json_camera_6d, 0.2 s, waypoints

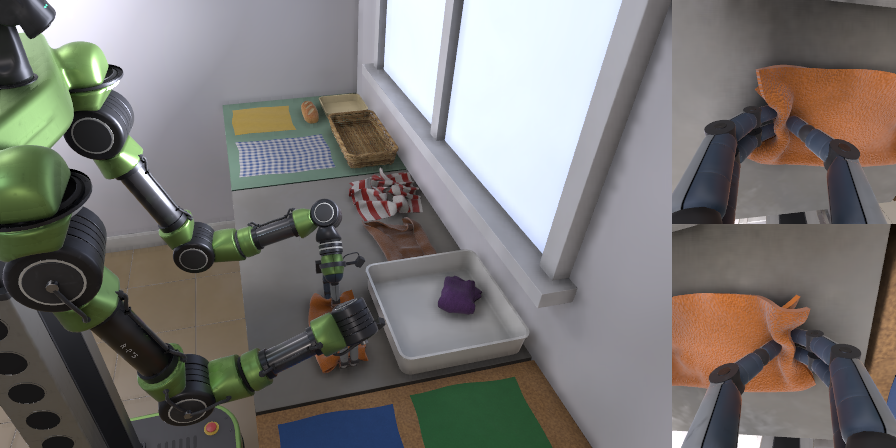R 22 307 1185, -1 73 68, 17 67 -72, 9, tips 0 -11 146, 12 14 148, -12 16 148. L -7 204 1323, 2 86 51, 17 50 -85, 8, tips 0 11 146, 12 -14 147, -12 -14 147. Base. Camera 975, -1 -80 -60
{"right": {"position": [0.022, 0.307, 1.185], "rotation": [0.986, -0.111, 0.128, 0.169, 0.671, -0.722], "gripper": 0.009, "thumb": [0.000, -0.011, 0.146], "index": [0.012, 0.014, 0.148], "middle": [-0.012, 0.016, 0.148]}, "left": {"position": [-0.007, 0.204, 1.323], "rotation": [0.985, -0.106, 0.133, 0.169, 0.500, -0.850], "gripper": 0.008, "thumb": [0.000, 0.011, 0.146], "index": [0.012, -0.014, 0.147], "middle": [-0.012, -0.014, 0.147]}, "base": [0.000, 0.000, 0.000]}

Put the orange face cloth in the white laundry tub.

{"right": {"position": [0.023, 0.284, 1.167], "rotation": [0.987, -0.098, 0.127, 0.159, 0.671, -0.724], "gripper": 0.000, "thumb": [0.000, -0.011, 0.145], "index": [0.012, 0.010, 0.146], "middle": [-0.012, 0.007, 0.147]}, "left": {"position": [-0.007, 0.179, 1.305], "rotation": [0.984, -0.110, 0.140, 0.177, 0.500, -0.848], "gripper": 0.000, "thumb": [0.000, 0.010, 0.146], "index": [0.012, -0.006, 0.146], "middle": [-0.012, -0.004, 0.147]}, "base": [0.000, -0.001, 0.000]}
